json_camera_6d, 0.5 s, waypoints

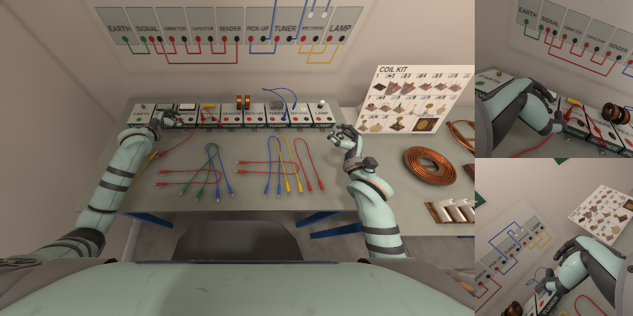R 297 -92 493, -64 -66 39, 77 -55 32, 11, tips 14 23 91, 14 57 91, 5 36 62. L -211 -156 608, 78 -19 60, 52 74 -44, 11, tips 15 -23 90, 14 -56 92, 5 -36 62. Base. Head 0 55. Camera 577, 0 -50 -86
{"right": {"position": [0.297, -0.092, 0.493], "rotation": [-0.005, -0.505, -0.863, 0.771, -0.552, 0.318], "gripper": 0.011, "thumb": [0.014, 0.023, 0.091], "index": [0.014, 0.057, 0.091], "middle": [0.005, 0.036, 0.062]}, "left": {"position": [-0.211, -0.156, 0.608], "rotation": [0.356, -0.650, -0.672, 0.517, 0.736, -0.437], "gripper": 0.011, "thumb": [0.015, -0.023, 0.090], "index": [0.014, -0.056, 0.092], "middle": [0.005, -0.036, 0.062]}, "base": [0.000, 0.000, 0.000], "head": [0.001, 0.962]}

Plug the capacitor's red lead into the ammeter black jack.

{"right": {"position": [0.298, -0.092, 0.493], "rotation": [-0.005, -0.505, -0.863, 0.771, -0.552, 0.318], "gripper": 0.011, "thumb": [0.015, 0.023, 0.090], "index": [0.014, 0.056, 0.091], "middle": [0.005, 0.037, 0.063]}, "left": {"position": [-0.243, -0.132, 0.602], "rotation": [0.671, -0.708, -0.220, 0.586, 0.688, -0.428], "gripper": 0.011, "thumb": [0.015, -0.023, 0.090], "index": [0.015, -0.057, 0.092], "middle": [0.005, -0.037, 0.062]}, "base": [0.000, 0.000, 0.000], "head": [0.000, 0.960]}
